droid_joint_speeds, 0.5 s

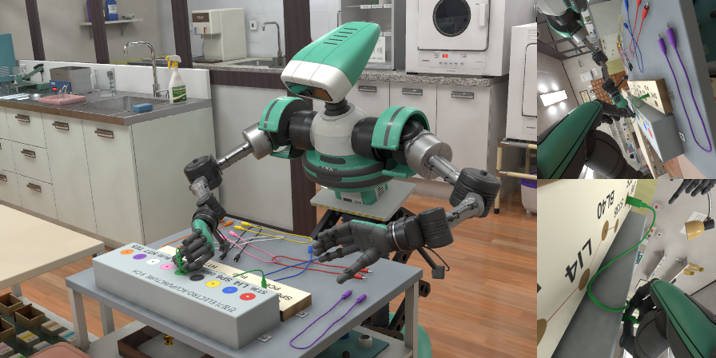R joints 81 30 -73 89 9 -29 -12, 740 -4 87, 92 -12 -36, 17 98 11, 0, tips 14 37 106, 18 57 108, 7 45 62, -10 43 56, -22 42 51. L joints 77 63 -47 63 140 -84 -155, 637 355 146, 74 -51 -43, 57 82 0, 96, tips 15 12 123, 21 -106 124, 4 -106 125, -13 -107 122, -28 -104 102. Torso joints 114. Base. Camera 1573 1042 676, -71 -64 -28, -66 75 -5

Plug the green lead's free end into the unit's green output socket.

[0.05, 0.01, -0.01, 0.03, 0.06, -0.04, -0.02, 1.00, 0.000, 0.000, 0.000, 0.000, 0.000, 0.000, 0.000, 0.000, 0.000, 0.000, 0.000, 0.000, 0.000, 0.000, 0.000, -0.01, 0.01, 0.00, 0.02, 0.01, 0.01, 0.00, 0.00, 0.000, 0.000, 0.000, 0.000, 0.000, 0.000, 0.000, 0.000, 0.000, 0.000, 0.000, 0.000, 0.000, 0.000, 0.000, 0.000, 0.000, 0.000, 0.000]
